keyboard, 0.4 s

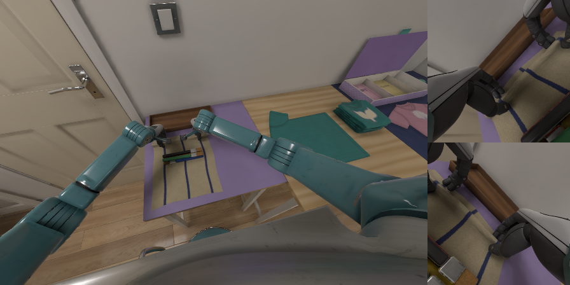R -78 554 436, 0 100 0, -32 0 95, 17, tips 14 29 125, 21 61 126, 4 61 125. L -242 554 398, 0 100 1, 12 1 -99, 21, tips 14 -27 124, 21 -63 125, 4 -63 125. Base. Camera 569, 0 81 58, 100 0 0

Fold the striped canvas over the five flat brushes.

R> d1 s5 x17 thumb 0 6 0 index 0 -8 -1 middle 0 -6 0 L> d1 s5 x13 thumb 0 -4 0 index 0 5 0 middle 0 5 0
